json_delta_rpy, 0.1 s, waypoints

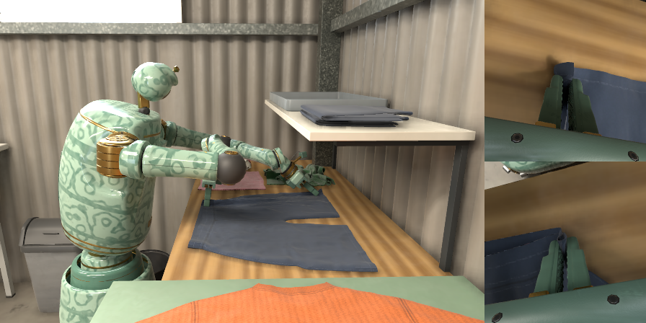R 369 29 777, -13 1 -99, 1 100 1, 7. L 789 134 778, 76 -1 -64, 0 -100 1, 9. Base. Camera 453 -1232 1229, 3 97 -23, 100 -3 0

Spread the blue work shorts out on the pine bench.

{"right": {"position": {"x": -0.3, "y": -3.3, "z": 10.4}, "rotation": {"roll": -0.1, "pitch": 0.4, "yaw": -0.3}}, "left": {"position": {"x": -0.1, "y": -6.4, "z": 19.0}, "rotation": {"roll": 0.2, "pitch": 0.5, "yaw": 0.1}, "grip": 0.05}, "base": {"forward": -0.1, "left": 0.0, "turn_left": 0.0}}
